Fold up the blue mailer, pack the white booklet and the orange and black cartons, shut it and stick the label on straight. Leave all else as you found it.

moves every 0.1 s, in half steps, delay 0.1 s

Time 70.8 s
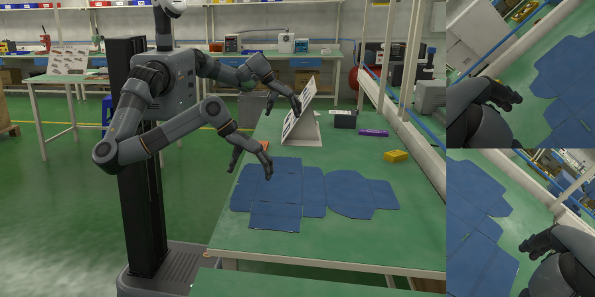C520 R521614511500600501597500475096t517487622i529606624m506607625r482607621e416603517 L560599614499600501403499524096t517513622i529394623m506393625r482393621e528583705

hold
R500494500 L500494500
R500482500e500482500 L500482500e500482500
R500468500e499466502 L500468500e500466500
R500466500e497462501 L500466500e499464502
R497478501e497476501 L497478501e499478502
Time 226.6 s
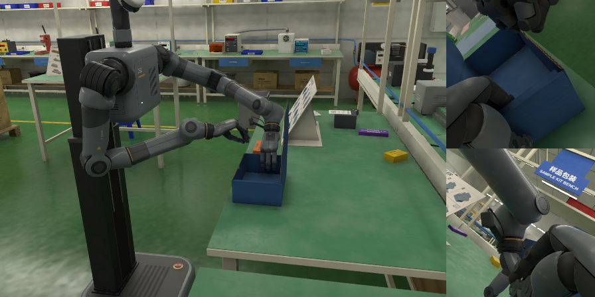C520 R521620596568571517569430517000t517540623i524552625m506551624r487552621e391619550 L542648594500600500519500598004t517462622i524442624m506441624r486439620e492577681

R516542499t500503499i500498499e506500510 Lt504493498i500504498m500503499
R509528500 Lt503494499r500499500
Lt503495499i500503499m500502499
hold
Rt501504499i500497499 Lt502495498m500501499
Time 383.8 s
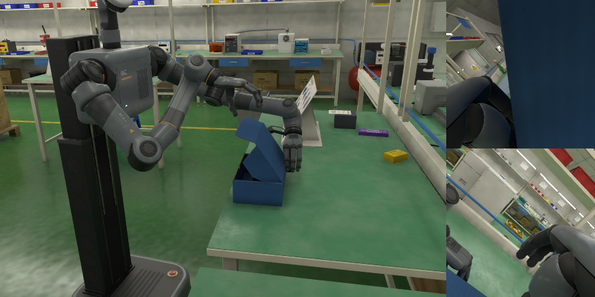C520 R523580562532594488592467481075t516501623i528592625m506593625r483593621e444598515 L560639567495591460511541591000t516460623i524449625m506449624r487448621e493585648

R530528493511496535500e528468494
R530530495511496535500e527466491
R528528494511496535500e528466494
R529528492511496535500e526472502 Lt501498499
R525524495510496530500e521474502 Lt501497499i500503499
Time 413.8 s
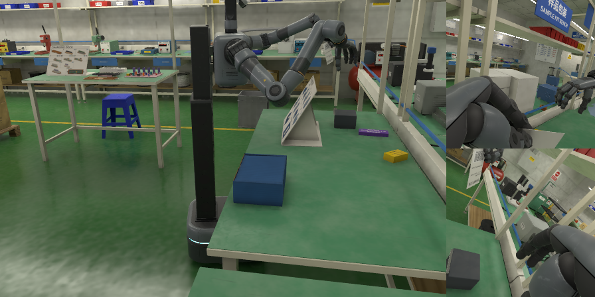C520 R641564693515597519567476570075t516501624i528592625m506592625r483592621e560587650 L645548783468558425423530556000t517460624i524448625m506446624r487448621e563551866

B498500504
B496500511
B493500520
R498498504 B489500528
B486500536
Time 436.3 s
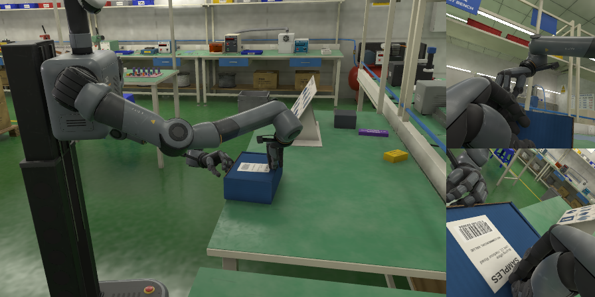C520 R544631557499600509489490599000t515543621i524551625m506551624r487552621e469582498 L498643573523531408425567503016t517469624i525437625m506437624r486436621e390616637

hold
Ri499485493m500493496
R496508498t505520490
R486508502i499484493m500492496
R478508504t505521491
R475508505t504514494i499489495m500494497
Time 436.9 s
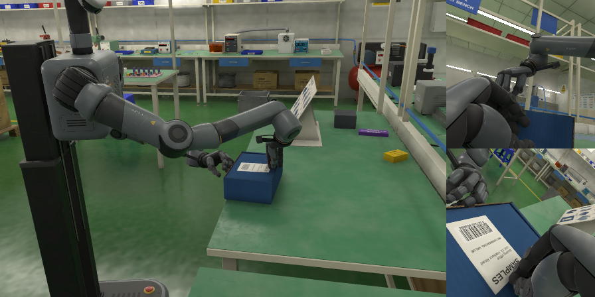C520 R543631558499600509489491599000t515546620i524551624m506551624r487552621e467585496 L498643573523531408425566503016t517469624i525437625m506437624r486436621e390616637

R474508507t502506498i499494498m500497499
R474506507t501498500i500499500m500499500
R474506507t501496500i500500501m500500501
R476508508m500501501
R476506508t501508497i499493497m500498499
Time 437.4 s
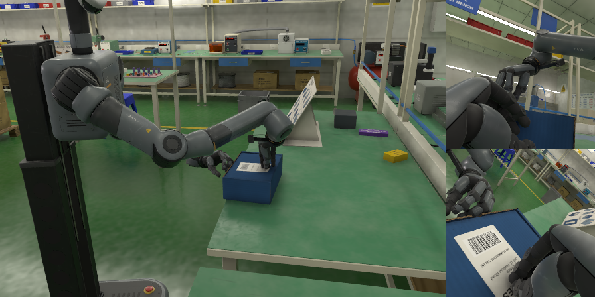C520 R537631559500600509489491599000t515543621i524552625m506551624r487552621e464589493 L498643573524531408425566503016t517469624i525437625m506437624r486437621e390616638

R474506507t503519492i499488494m500496498
R476506508t504524490i499485493m500494497 Lr500499500
R476506508i499486493
R476506508
R477506506
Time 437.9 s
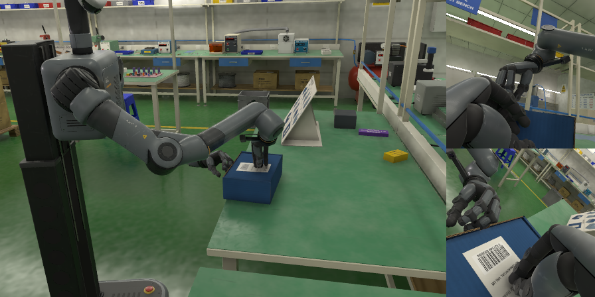C520 R530631562500600509489491599000t515546621i524551625m506550624r487552621e460594490 L498643573524531408425566503016t517469624i525437625m506437624r486437621e390616637

R477506506t505521490i499484492m500493496
R476506508m500492496
R474506507t504517492i499486494m500494497 Lr500498500
R474506507t503510496i499491497m500496499
R476506508t501502499i500496499m500499500
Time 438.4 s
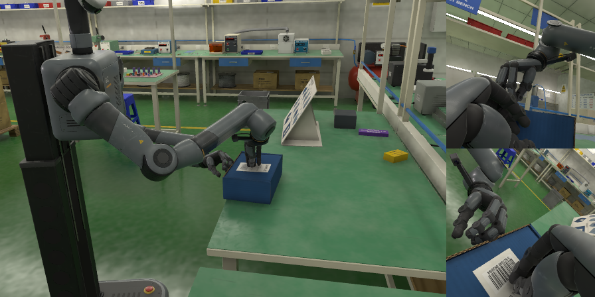C520 R525631564500600509489491599000t515546621i524551625m506551624r487552621e457597489 L498643573524531408425566503016t517469624i525437625m506437624r486437621e390616637

R476506508t500495501i500499500m500501501
R476506508t500496500i500499500 Lr500498501
R476506508
R481506506t501503498i500496498m500500501
R490506502t502514494i499490495m500497498
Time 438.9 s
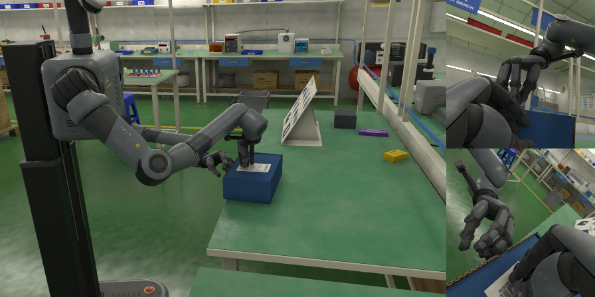C520 R518631566500600509489491599000t516542621i524552625m506550624r487552621e454600488 L498643573524531408425566503016t517469624i525437625m506437624r486437621e390616637

Rt504524489i499485492m500494496
Rt504523490m500494497
Rm500494497
R498492495t504516493i499489495m500497498r500502501 L495496506t500506500i500495500m500494500r499493500
R498470490t502497500i500504499m500510501r499512501 L481488515t500511500i501489500m500489500r499489500e482490518
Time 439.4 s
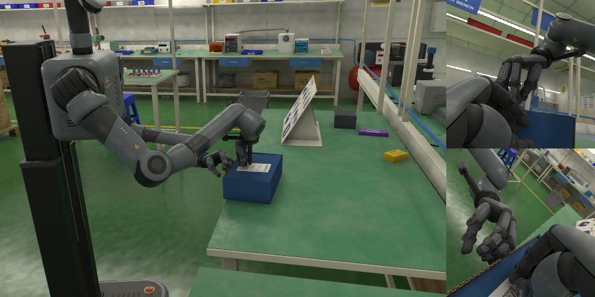C520 R517631567499600509489491599000t515546620i524551624m506550624r487552621e453601487 L498643573524531408425566503016t517469624i525437625m506437624r486436621e390616637

R499448475499502502500t500474504i502523502m500521502r498523501 L476478533t500515500i501486500m500486500r499485500e474484529
R496440446499504502500t500474503i502526501m500523501r498519500 L482464553r499490500e476478535
R494440423500506500500t500473502i502520500m500515500r499510499 L487454570t500506500r500495500e480474539
R495440410500506500500i501509499m500510499r499508499 L492450577m500498500e482472540
R495440405499506502500 L496462561e487480529
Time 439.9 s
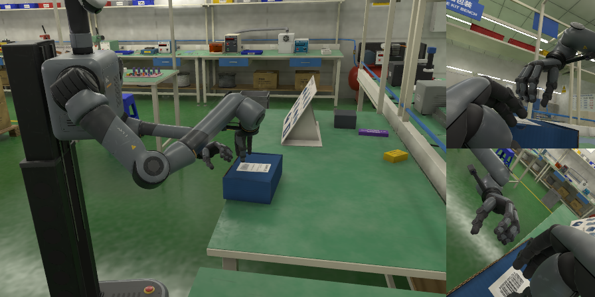C520 R517619556499600509492491599037t516522623i526576626m506574625r485573622e453599480 L494635585524531408425566503046t517484624i526422625m506422624r485421621e384611645

R495440405497506501500 L499482529e495490513
R496454428497504501500t501500501 L500496504
R498478465499502502500
hold
hold
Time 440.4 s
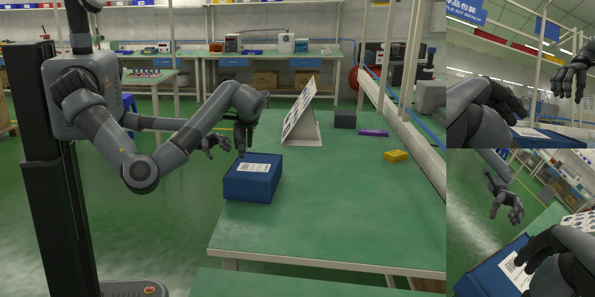C520 R515606536499600508497492600047t517515624i526579625m506579625r485579621e450597469 L493630592524531408425566503047t517485624i526422625m506422624r485421621e382608649

hold
hold
L498500499
L497498501
R500500500 L497498501
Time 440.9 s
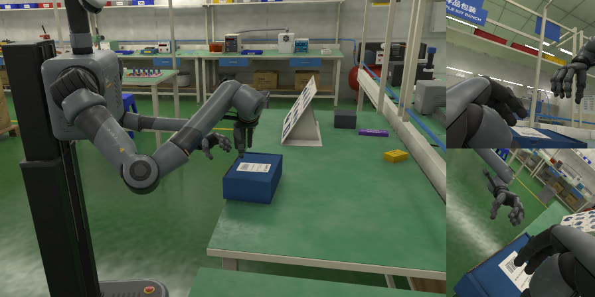C520 R515606536499600508497492600047t517515624i526579625m506579625r485579621e450597469 L493630593524531408425566503047t517485624i526422625m506422624r485421621e382608649

hold
hold
hold
hold
hold
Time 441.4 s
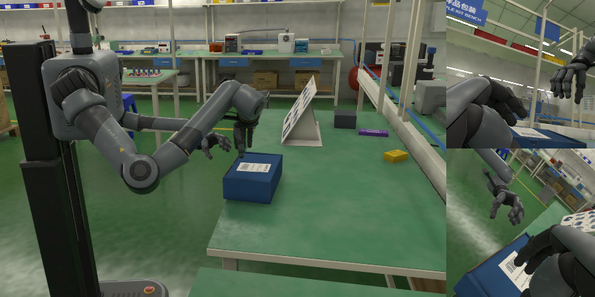C520 R515606536499600508497492600047t517515624i526579625m506579625r485579621e450597469 L493630593524531408425566503047t517485624i526422625m506422624r485421621e382608649

hold
hold
hold
hold
hold
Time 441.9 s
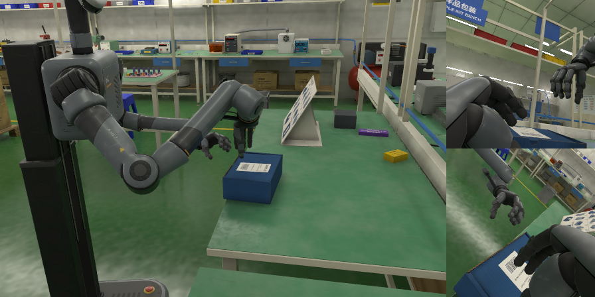C520 R515606536499600508497492600047t517515624i526579625m506579625r485579621e450597469 L493630593524531408425566503047t517485624i526422625m506422624r485421621e382608649

done
